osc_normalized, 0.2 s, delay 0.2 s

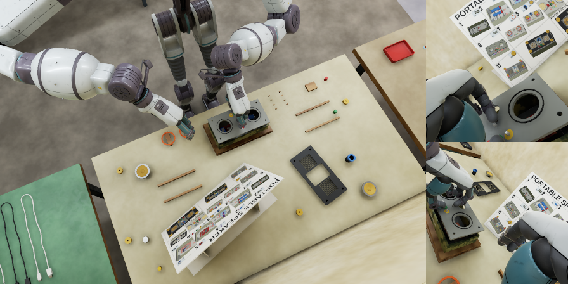R 440 -236 192, -1 0 -100, 82 57 0, 119, tips 21 -14 152, 30 130 154, 6 130 155. L 476 3 96, 9 3 -100, -99 -4 -9, 12, tips 24 -35 134, 27 -78 136, 9 -55 79. Base. Camera 861 -262 1185, -29 12 -95, 41 91 -1

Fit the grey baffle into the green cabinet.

[0.000, 0.000, 0.000, 0.000, 0.000, 0.000, -1.00, 0.000, 0.000, 0.000, 0.000, 0.000, 0.000, 0.000, 0.000, 0.000, 0.001, 0.002, -0.002, 0.000, 0.000, 0.000, 1.00, 0.000, 0.000, 0.000, 0.000, 0.000, 0.000, 0.000, 0.000, 0.000, 0.000, 0.000, 0.000]
